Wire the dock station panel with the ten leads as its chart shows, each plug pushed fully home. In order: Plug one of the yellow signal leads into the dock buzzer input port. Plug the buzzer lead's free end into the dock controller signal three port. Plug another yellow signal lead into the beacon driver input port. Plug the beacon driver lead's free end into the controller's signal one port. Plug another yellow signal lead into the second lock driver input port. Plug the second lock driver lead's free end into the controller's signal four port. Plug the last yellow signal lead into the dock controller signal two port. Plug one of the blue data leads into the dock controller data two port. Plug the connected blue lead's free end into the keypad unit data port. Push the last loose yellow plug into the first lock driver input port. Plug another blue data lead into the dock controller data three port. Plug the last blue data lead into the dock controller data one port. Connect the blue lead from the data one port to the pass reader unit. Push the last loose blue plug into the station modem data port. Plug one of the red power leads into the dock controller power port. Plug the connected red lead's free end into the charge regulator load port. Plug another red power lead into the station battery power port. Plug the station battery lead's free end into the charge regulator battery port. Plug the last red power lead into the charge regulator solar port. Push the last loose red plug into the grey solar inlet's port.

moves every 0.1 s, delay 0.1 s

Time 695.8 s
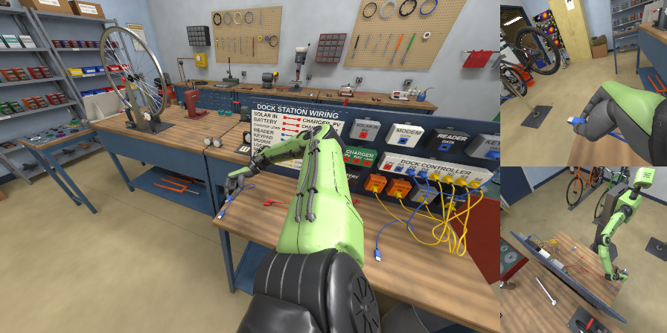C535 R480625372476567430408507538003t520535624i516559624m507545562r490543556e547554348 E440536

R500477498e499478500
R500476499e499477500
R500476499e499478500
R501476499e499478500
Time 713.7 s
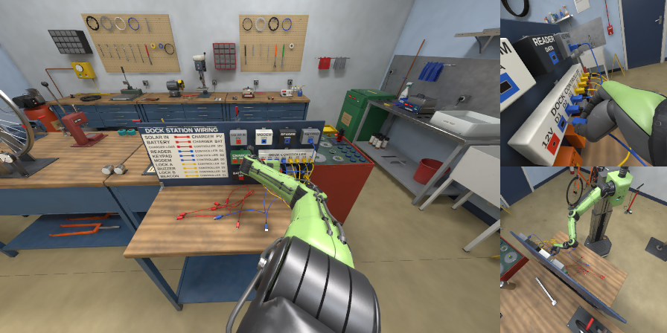C535 R528628432506561579600499494003t518534624i516559624m507545562r490543556e545597339 E440536

hold
hold
hold
hold
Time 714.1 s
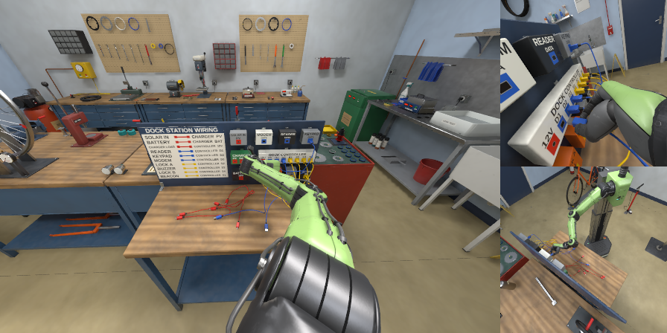C535 R528628432506561579600499494003t517534624i516559624m507545562r490543556e545597339 E440536

R499500502499499500500
R498500505
R499500506499499501500
R499500505499499500500
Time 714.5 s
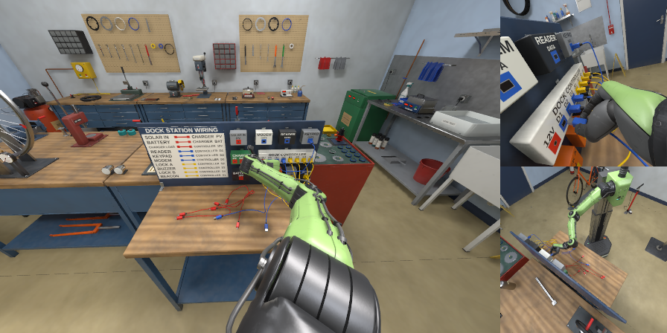C535 R527629433505562578600499495003t517534624i516559624m507545562r490543556e544597339 E440536

R500499505499499500500
R500499504499499500500
R500500503
R500500503500499500500
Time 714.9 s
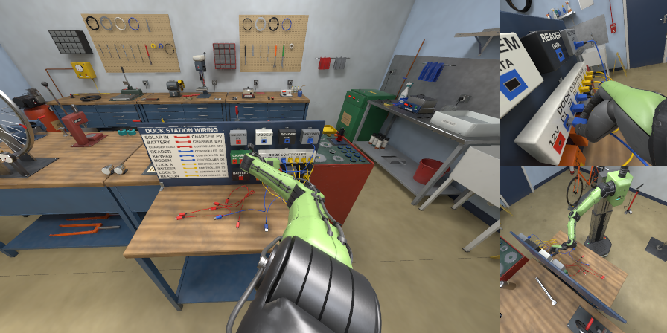C535 R527628436503564577600499496003t517534623i516559624m507545562r490543556e542597340 E440536

R500500503t501524490i504477489
hold
hold
hold
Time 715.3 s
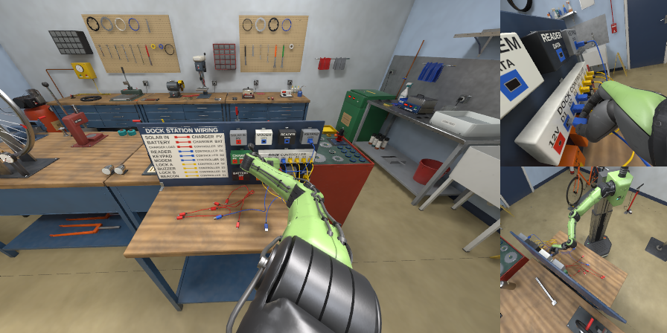C535 R527628436503564577600499497003t515535623i518559624m507545562r490543556e542597341 E440536

hold
Rt505523490
hold
Rt508523491
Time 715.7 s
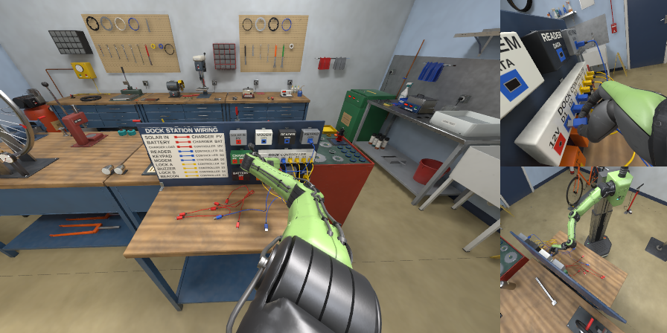C535 R527628436503564577600499497002t512535623i520559624m507545562r490543556e542597340 E440536

hold
hold
Rt509523490
R498501501
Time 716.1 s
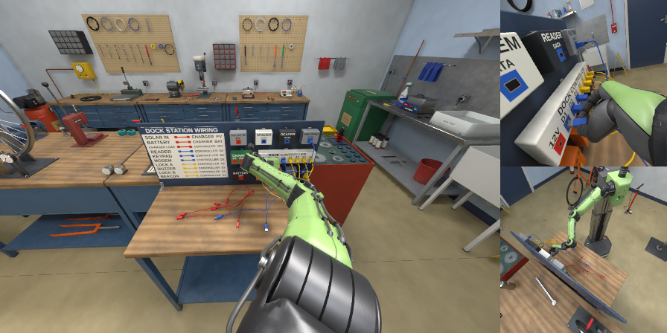C535 R527628436503564577600499497002t513535623i520559624m507545562r490543556e542597340 E440536

R498501498501500500500
R498501495501501500500
R499500493501502500500
R499500492501502500500
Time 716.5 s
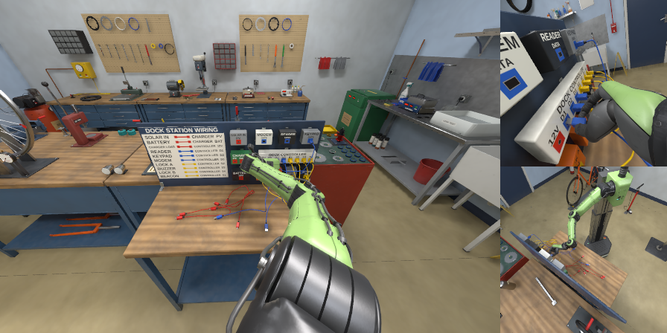C535 R527629435503563578600499496003t517534623i520559624m507545562r490543556e543597339 E440536

R500500492501501500500
R500500495
R500500498500500500500
hold
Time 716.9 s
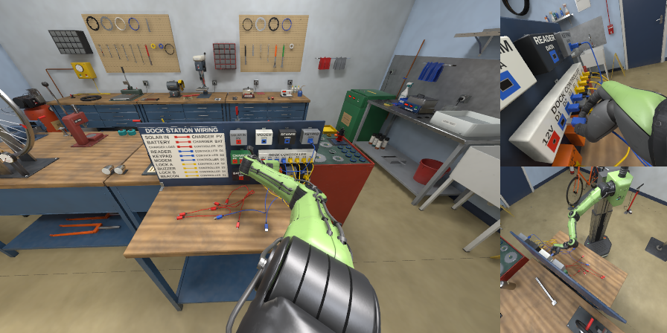C535 R527629432505562578600499494003t518534623i520559624m507545562r490543556e544597339 E440536

hold
hold
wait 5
Rt505524490
hold
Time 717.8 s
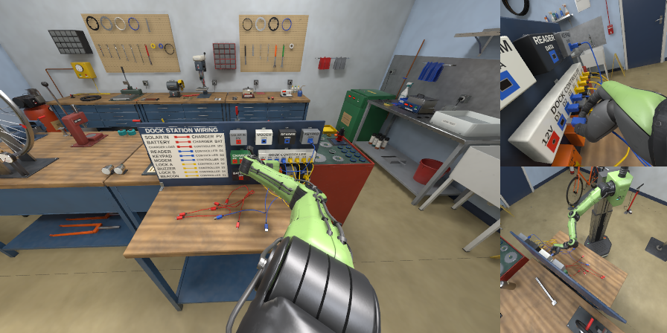C535 R527629432505562578600499494003t518534623i520559624m507545562r490543556e544597339 E440536

hold
hold
hold
hold
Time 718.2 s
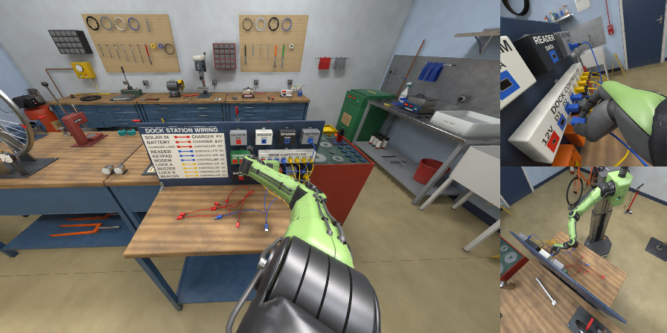C535 R527629432505562578600499494003t520534624i520559624m507545562r490543556e544597339 E440536

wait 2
R499500501500499500500
R499501503499498500500
R499501504
R500500504499499500500
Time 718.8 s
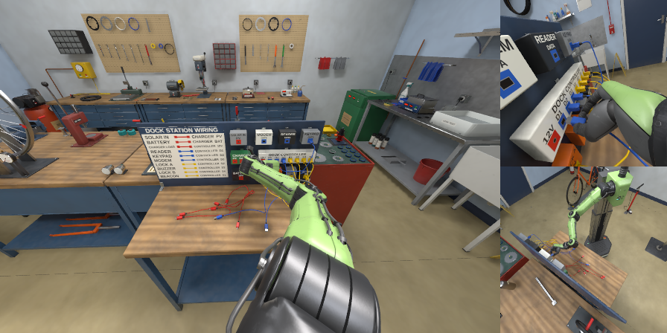C535 R527629433504562578600499495003t520534624i520559624m507545562r490543556e544597339 E440536

hold
R500499502
hold
hold
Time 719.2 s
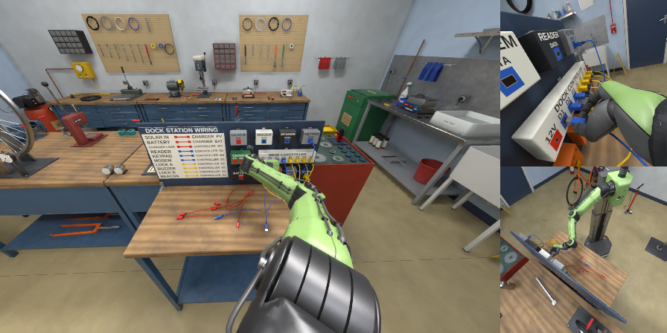C535 R527629434503563577600499496003t520534624i520559624m507545562r490543556e543597339 E440536

hold
hold
R499500499
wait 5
R500500500499500500500
R500500501
R500500502
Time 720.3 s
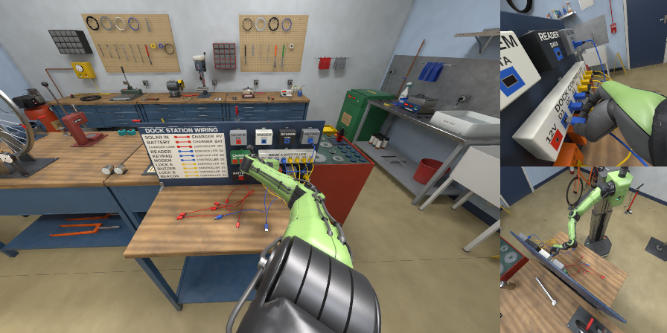C535 R527629434503564577600499496003t520534624i520559624m507545562r490543556e543597339 E440536

R500499502500499500500
R500499502
R500499502
hold
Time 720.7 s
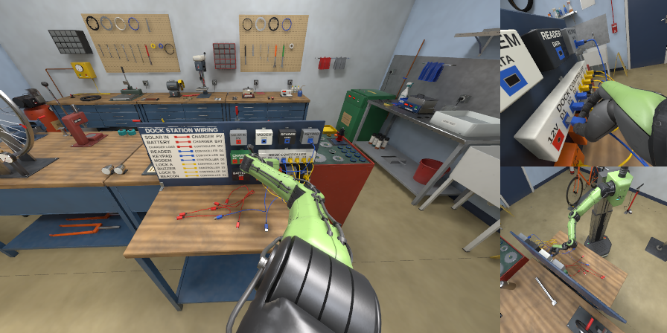C535 R527629435503564577600499497003t520534624i520559624m507545562r490543556e543597340 E440536

R499500500500500500500
hold
hold
hold
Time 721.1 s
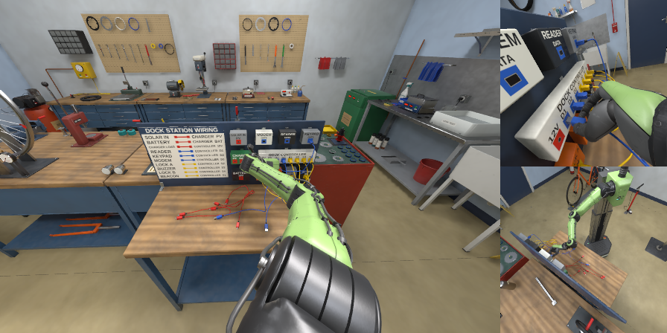C535 R526629435502564577600499497003t520534624i520559624m507545562r490543556e542597340 E440536

R501499500498499499500
R502498501497499497500
R501498501497499498500
R501499502
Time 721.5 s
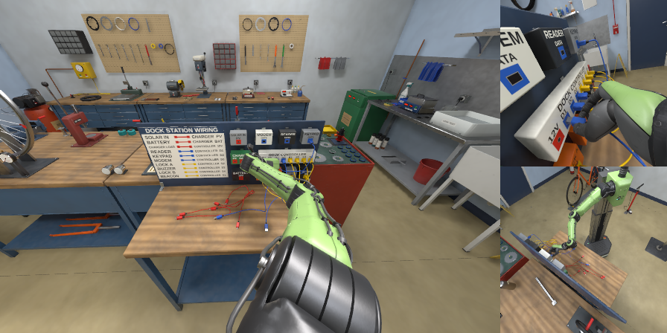C535 R527629435503566575600497498003t520534624i520559624m507545562r490543556e542597340 E440536

R501500503499500500500
R500500503499500500500
hold
hold
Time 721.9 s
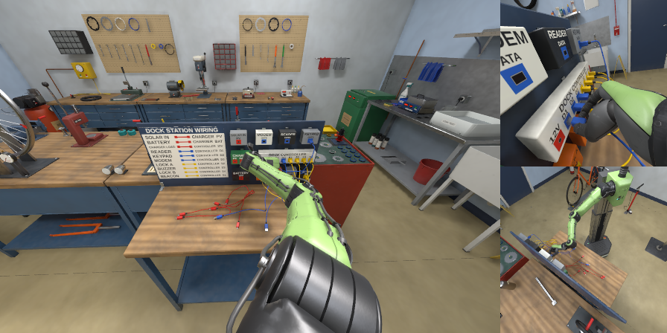C535 R527629436503567574600496499003t519534624i520559624m507545562r490543556e541597341 E440536

hold
R501500502500502501500t503529487i502473487
R501500502499503502500t504533484i503469483
R501500503t504534483
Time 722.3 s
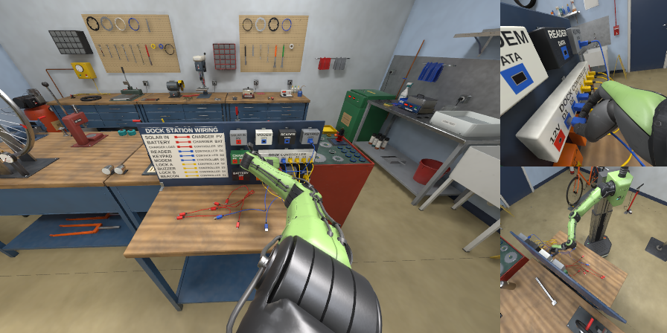C535 R527629436503568574600497498003t519534624i518559624m507545562r490543556e540597341 E440536

R502500503499501501500t506534483
R502500503
R502501504
R502501505499500501500
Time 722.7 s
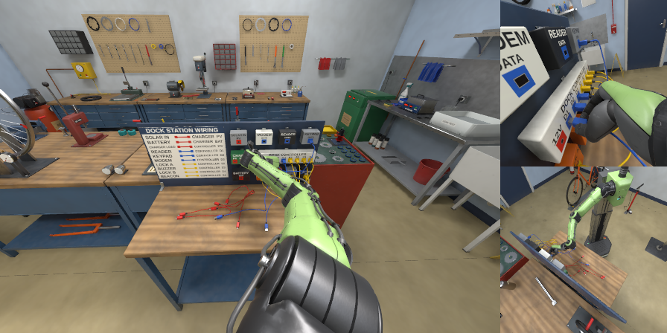C535 R527628437503569573600499496003t517534624i516559624m507545562r490543556e539597342 E440536

R502501506
hold
hold
hold
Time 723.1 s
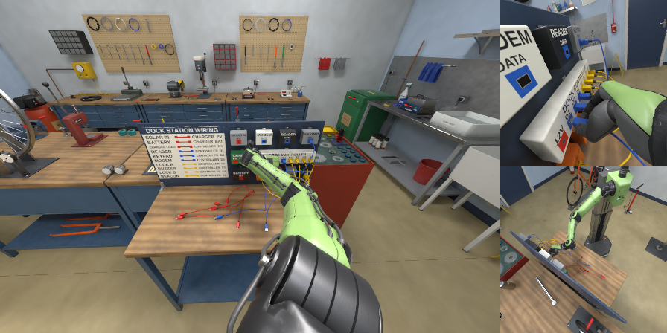C535 R527628438503569572600499496002t517535623i516559624m507545562r490543556e538597342 E440536

R503502502501499499500
R504502500501499498500
R504501501
R504501502500500499500
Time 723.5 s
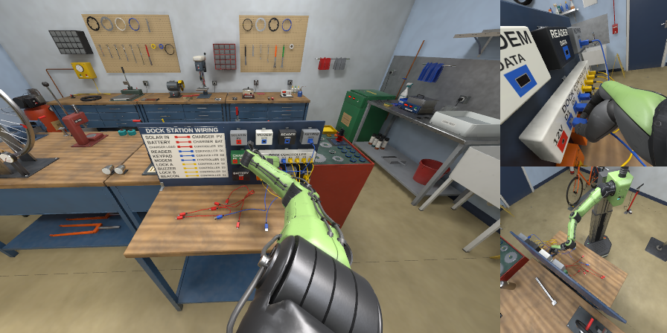C535 R527628437503569573600498498003t517534624i516558624m507545562r490543556e540597341 E440536

R504501502
hold
hold
R504501502t505534483
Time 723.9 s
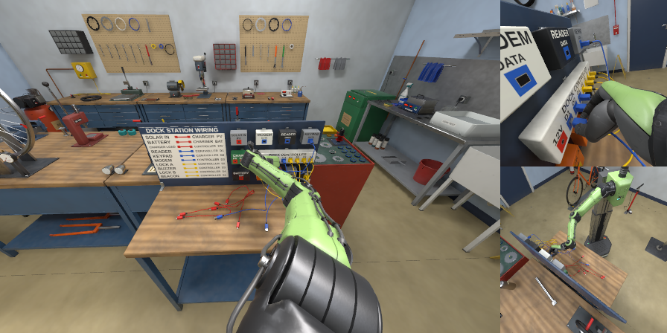C535 R527628438503568573600497498003t517534624i516558624m507545562r490543556e540597341 E440536

R505501503
hold
R504501504499500500500
R504502505
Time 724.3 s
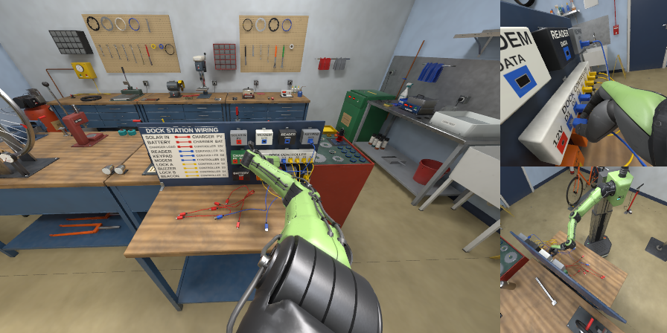C535 R528628438503569573600497498003t516534623i516559624m507545562r490543556e540597342 E440536

R504502506
R504502506500500501500
R503502507
R503502507499500500500
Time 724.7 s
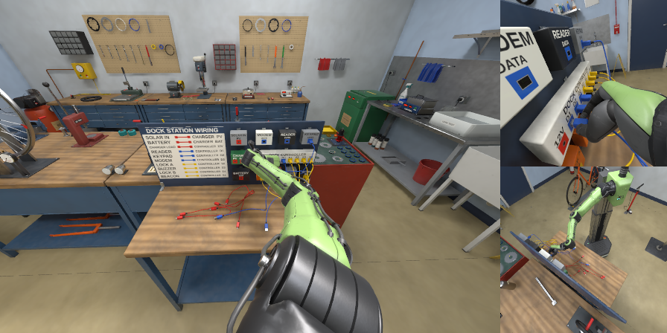C535 R528628439502569572600498499002t514535623i516559624m507545562r490543556e539596343 E440536

R503503508499499500500
hold
Rt506533483
hold
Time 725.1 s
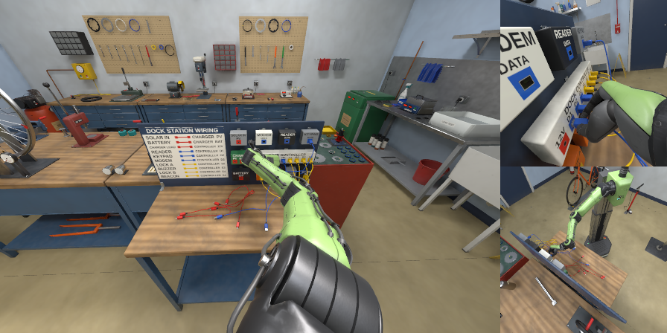C535 R527628440502570572600498500002t514535623i516559624m507545562r490543556e538596343 E440536

hold
R501504505503501502500
R499506503506501503500
R497506502506500503500
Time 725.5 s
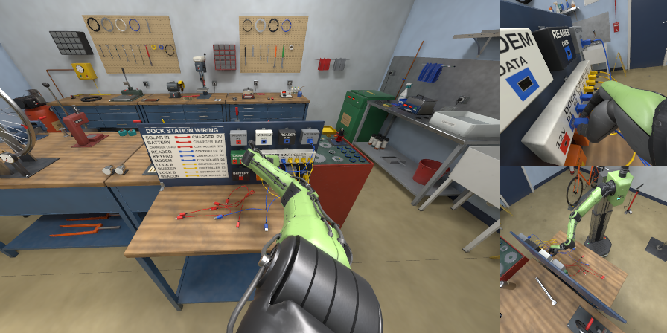C535 R527628440501567574600500498001t513536622i516560624m507545562r490543556e538596343 E440536

R495506502504499503500
R495506504502498501500
R496505505t506530485
R495505505500498501500
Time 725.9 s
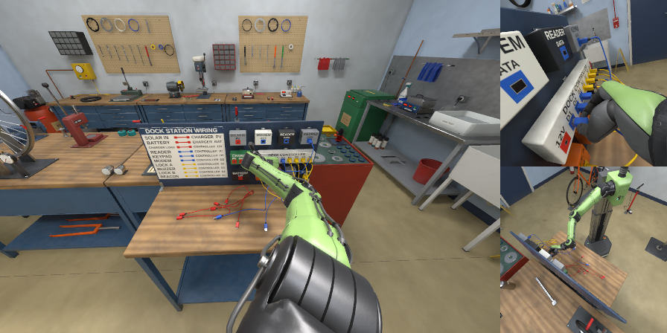C535 R526628439499563577600503499001t514537622i516561624m507545562r490543556e540597342 E440536

hold
hold
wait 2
R495504505
R497504506499498500500t505529486i507465482
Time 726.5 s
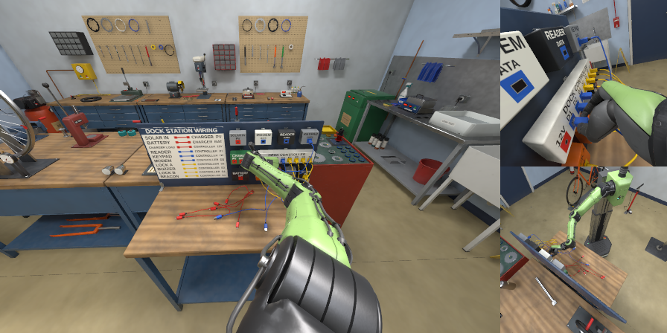C535 R526628439499563577600503499001t514538622i515562624m507545562r490543556e540597342 E440536

R497505507499497499500
R497505507
Rt506530484i507466482
hold
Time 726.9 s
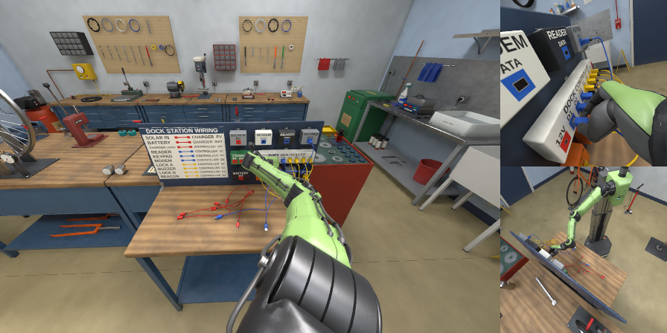C535 R526628440499564577600502500001t513538622i515562624m507545562r490543556e540597342 E440536

hold
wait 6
R497504508
R498504508
R499504509
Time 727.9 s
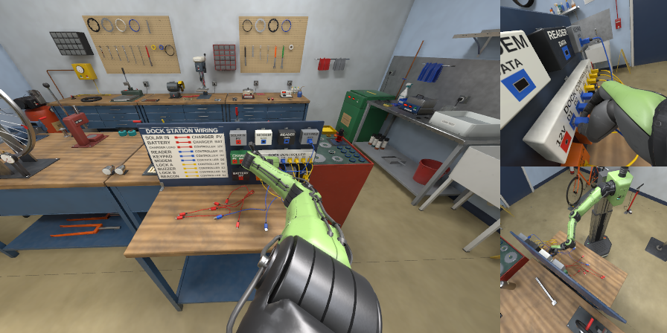C535 R526628440499564577600502500000t513538622i515562624m507545562r490543556e540597342 E440536

R499504510
R499504510499498500500
R498504511
R498504511500498501500
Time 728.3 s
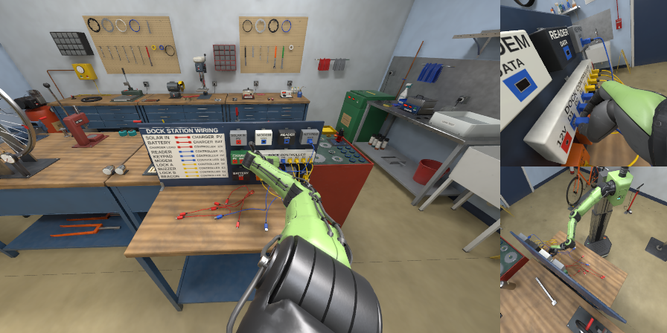C535 R526628441499565576600501501000t512538622i515562625m507545562r490543556e540597343 E440536

hold
R499505509
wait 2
R498504509499499501500
R497504510
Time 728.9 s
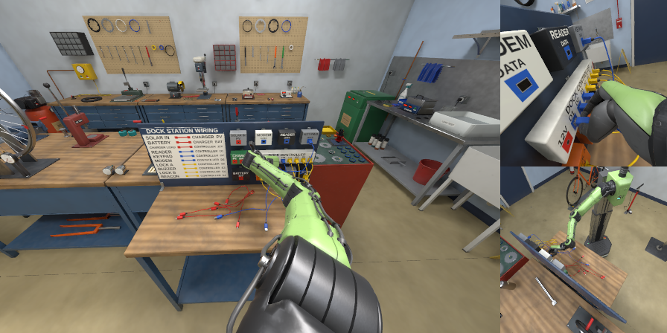C535 R526628441498565576600502501000t511539621i515563625m507545562r490543556e539597343 E440536

R496504509498499501500
R496504507
R496504507
hold
